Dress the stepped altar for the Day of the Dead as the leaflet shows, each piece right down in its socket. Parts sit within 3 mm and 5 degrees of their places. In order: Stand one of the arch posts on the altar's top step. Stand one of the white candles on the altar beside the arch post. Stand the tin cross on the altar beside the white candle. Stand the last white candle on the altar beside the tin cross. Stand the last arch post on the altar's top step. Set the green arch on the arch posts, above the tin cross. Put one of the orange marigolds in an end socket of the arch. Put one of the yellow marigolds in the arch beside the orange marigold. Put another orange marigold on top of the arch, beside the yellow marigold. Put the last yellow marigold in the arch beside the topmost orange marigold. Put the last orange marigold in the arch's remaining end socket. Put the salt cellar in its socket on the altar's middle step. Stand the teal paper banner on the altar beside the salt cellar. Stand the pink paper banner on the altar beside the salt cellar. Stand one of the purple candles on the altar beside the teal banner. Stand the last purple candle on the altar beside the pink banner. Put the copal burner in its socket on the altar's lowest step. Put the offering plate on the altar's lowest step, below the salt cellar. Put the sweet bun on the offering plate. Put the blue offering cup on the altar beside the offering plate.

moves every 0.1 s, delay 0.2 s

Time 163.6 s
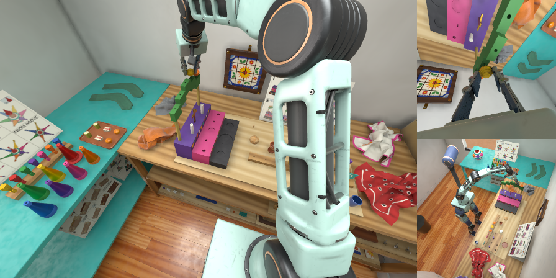C552 R481592411486588545405501469034e530521302

R500503500
hold
hold
hold
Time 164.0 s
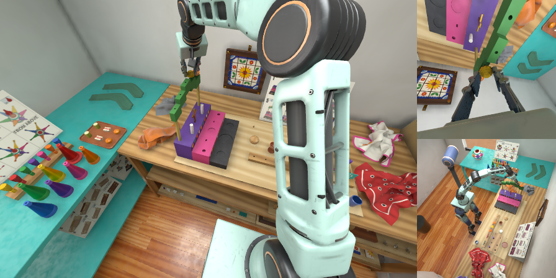C552 R481593412486588545405501469034e530522302

hold
R500502500500500500511
hold
hold
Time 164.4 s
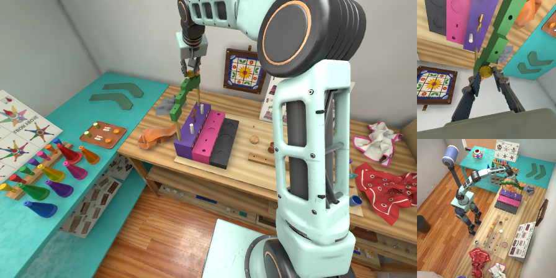C552 R481593411486588545405501469038e530521302

hold
R500497498
R501492495
R503486492
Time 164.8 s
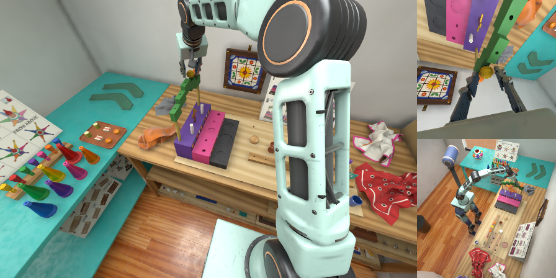C552 R481593411486588545405501469045e531521302

R505481489
R511485486
R521495481
R531506477500499500500
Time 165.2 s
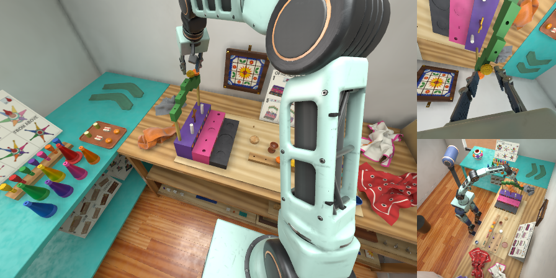C552 R484586406486588546405501469045e533517296

R538514474500498500500
R541519473499498500500
R542522473499498500500
R541523474499498500500
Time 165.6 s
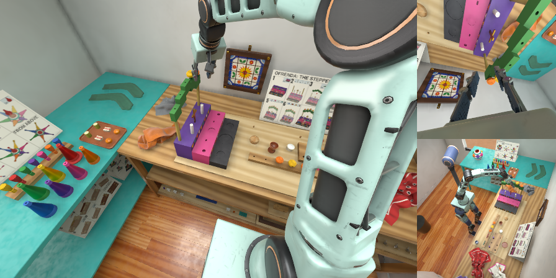C552 R501593394485588546406501467045e541509285

R541523474500498500500
R540523475500497500500
R541524476499497500500
R541525476499497500500
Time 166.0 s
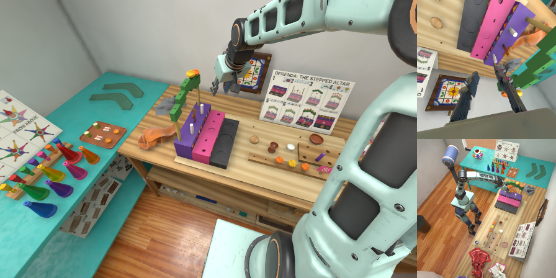C552 R519603383483587546407501463045e547505274

R540526476499497500500
R541527476500497500500e521500491
R541527476500497500500e524502492
R541527476500497500500e525503494
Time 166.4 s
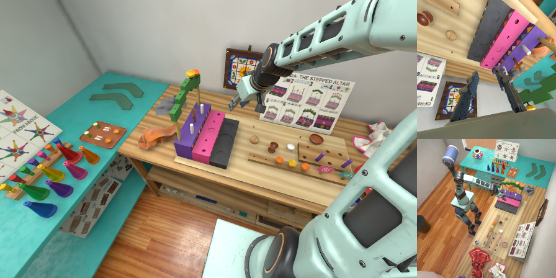C552 R535613373481587545409500459045e555504269

R539527477500497500500e527505495
R540528477499497500500e532508495
R540528477499497500500e535511495
R540529477
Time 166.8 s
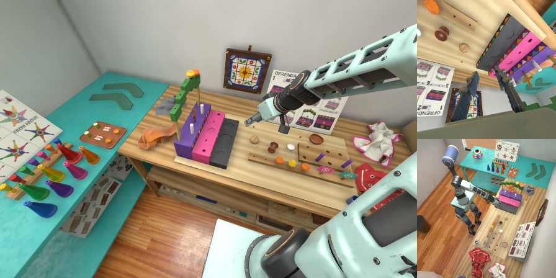C552 R552625363478587544411500455045e567506266

R539530477500498500500
R539530478500497500500
R539531479
R538532480500499499500
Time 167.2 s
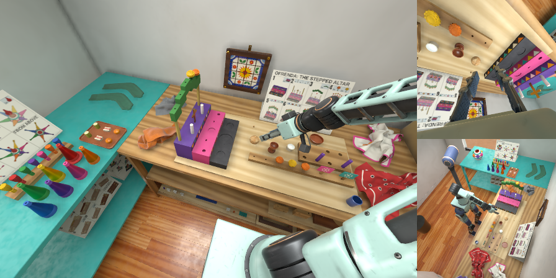C552 R571640352475587543413500451045e585513263

R537533480500498499500
R534533482
R530533486
R520531493
